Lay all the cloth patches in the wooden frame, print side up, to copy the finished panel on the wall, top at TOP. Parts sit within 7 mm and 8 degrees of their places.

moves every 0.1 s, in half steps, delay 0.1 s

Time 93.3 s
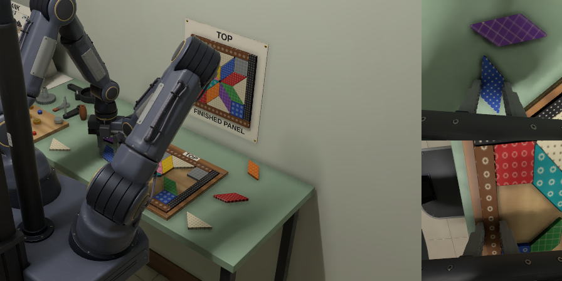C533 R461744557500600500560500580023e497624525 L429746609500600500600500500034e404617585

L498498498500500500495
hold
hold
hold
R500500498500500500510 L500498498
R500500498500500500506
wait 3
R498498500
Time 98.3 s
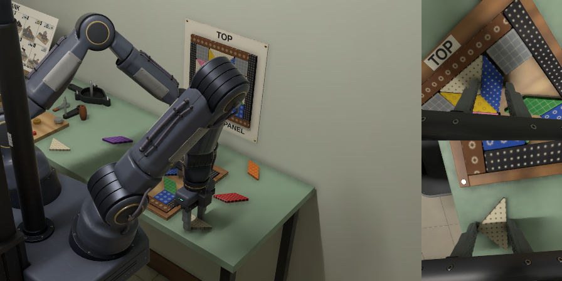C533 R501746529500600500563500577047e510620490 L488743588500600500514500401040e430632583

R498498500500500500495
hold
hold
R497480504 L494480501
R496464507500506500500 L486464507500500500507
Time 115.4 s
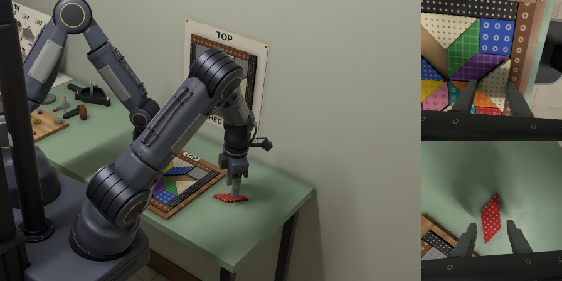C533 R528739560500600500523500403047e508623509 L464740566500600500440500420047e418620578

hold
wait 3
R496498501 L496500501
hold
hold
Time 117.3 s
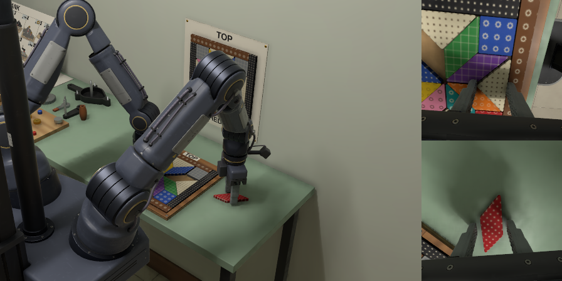C533 R527745560500600500523500403047e510626513 L464743566500600500440500420047e420621578

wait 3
R498500500500500500495
hold
hold
R494482501 L496482501
R485464505 L489466506
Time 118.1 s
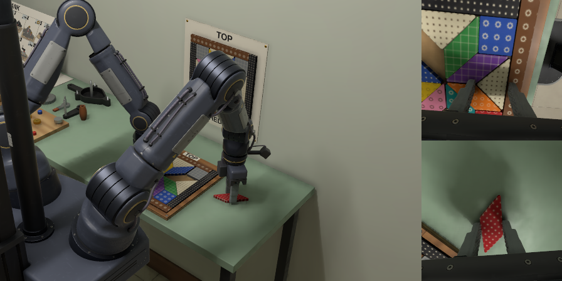C533 R527746560500600500523500403034e510626513 L464743566499600500440500420052e420621578

R457456520500502498500 L472462517
R428462535500506500500 L455470532
R396472551500508500500 L435480548
R378482559500510500500 L423484558
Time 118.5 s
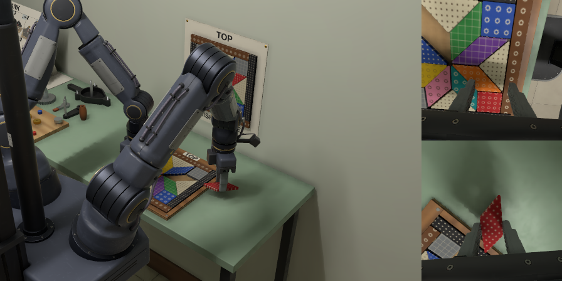C533 R517738565500600500521500402034e505622513 L458736571499600500440500420052e411617580

R376498559500508500500 L421478558
R392512552500508500500 L433470550
R419518539e472512549 L450474535
R448516524 L467482522
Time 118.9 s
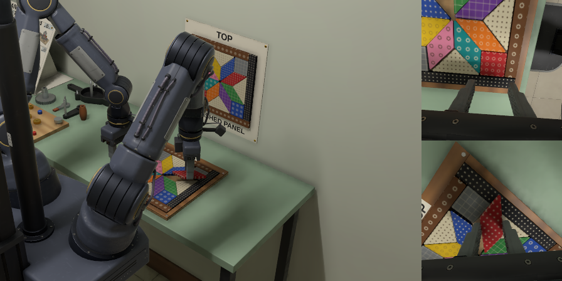C533 R493738577500600499515499401034e494621523 L443731582500600500440500420052e395613583

R476510509 L484490509
R491504502
hold
R500498498500502500500
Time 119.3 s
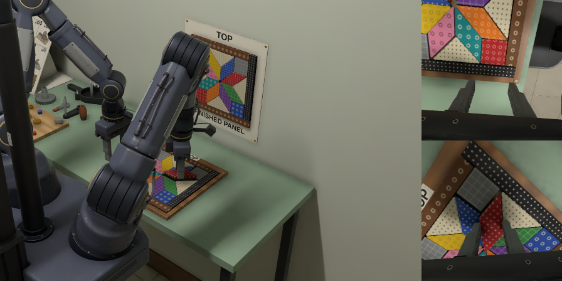C533 R488740579500600500515500401034e492622528 L440730584500600500440500420052e389612583

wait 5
R500498498
hold
hold
hold
R498504498
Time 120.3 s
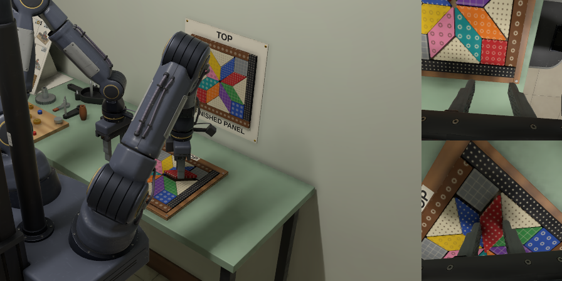C533 R489740579500600500514500401034e492622528 L440730584499600500440500420052e390612583

R498510498
R500516498
R500514498502500500500
R498510498
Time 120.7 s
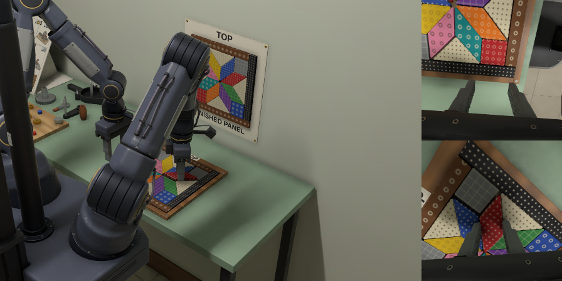C533 R489742579500600500514500401034e492623529 L440730584499600500440500420052e390612583

R498504498500500500510
R498500500500500500506
R500498500
hold
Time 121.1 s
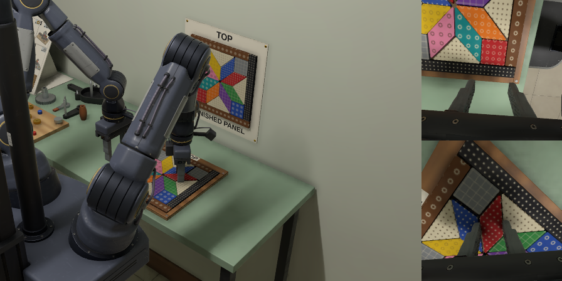C533 R489743579500600500514500401035e492624530 L440730584499600500440500420052e390612583

hold
hold
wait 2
R501480496 L493494503500500498516
R508464491500500500515 L486490507
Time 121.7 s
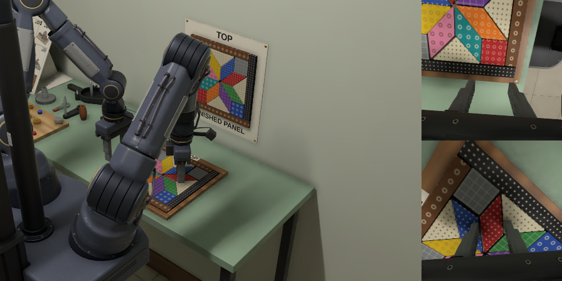C533 R489743579500600500514500401040e492624530 L440730584499600500440500420052e390612583

R527460477 L477482514
R549466461 L471476521
R573456443 L464472526
R585442433 L462472525
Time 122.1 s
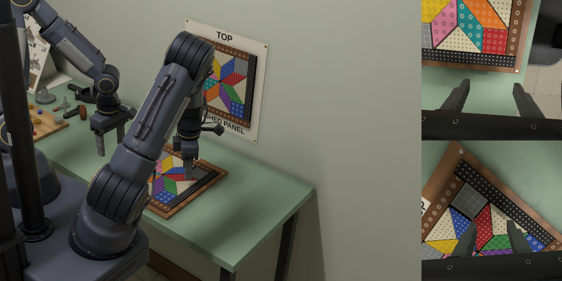C533 R496735573500600500514500401053e494620522 L435726588500600500440500420068e383610582

R585434433 L465472524
R577436440 L469476522
R556450456 L476482518
R536468471 L484488511
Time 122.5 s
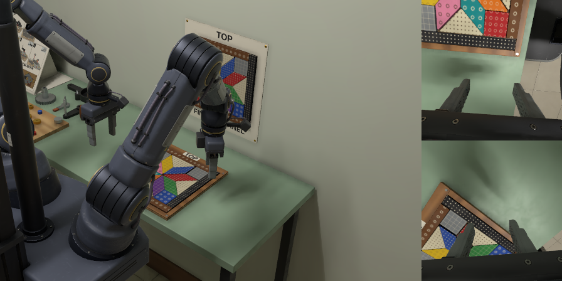C533 R513723561500600501514501401055e497614504 L428721593500600500440500420068e374609578

R517484487
R505494495
hold
hold
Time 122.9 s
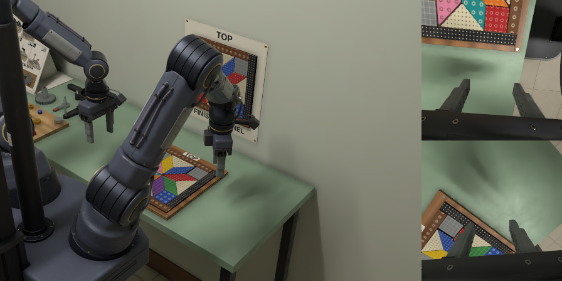C533 R516720558500600500514500401055e497613499 L427720594500600500440500420068e372608577

hold
hold
hold
L498498500
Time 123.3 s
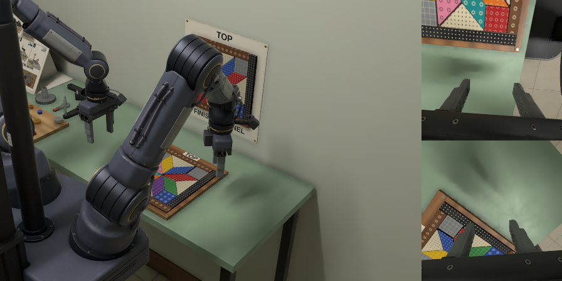C533 R516720558500600500514500401055e497613499 L427720594500600500440500420068e372608577

hold
hold
hold
hold
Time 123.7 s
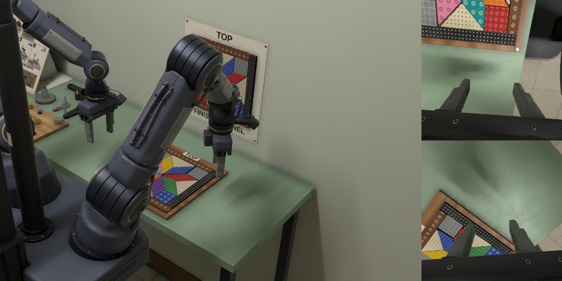C533 R516720558500600500514500401055e497613499 L427720594500600500440500420068e372608577

done
